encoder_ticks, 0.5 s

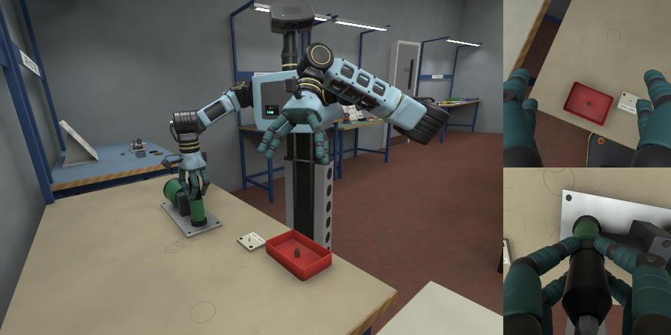R joints 62 22 -65 86 63 -100 152, 505 -85 120, 0 0 -100, -13 -99 0, 13, tips 19 -15 130, 19 14 130, -19 14 130, -19 -13 130. L joints 46 56 -29 126 -127 100 -41, 504 266 281, 55 4 -83, 7 -100 0, 112, tips 19 66 131, 19 -66 131, -19 -66 131, -19 66 131. Torso joints 723. Base. Camera 948 521 399, -74 -62 -27, -63 78 -6
2757,2304,1310,3022,2765,905,3780,13,19,-15,130,19,14,130,-19,14,130,-19,-13,130,2567,2690,1717,3482,607,3184,1578,112,19,66,131,19,-66,131,-19,-66,131,-19,66,131,723,0,0,2048

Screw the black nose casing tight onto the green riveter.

2774,2312,1287,3025,2784,919,3553,32,18,-24,131,19,25,132,-19,24,131,-19,-24,131,2566,2690,1717,3482,607,3184,1579,112,19,66,131,19,-66,131,-19,-66,131,-19,66,131,723,0,0,2048
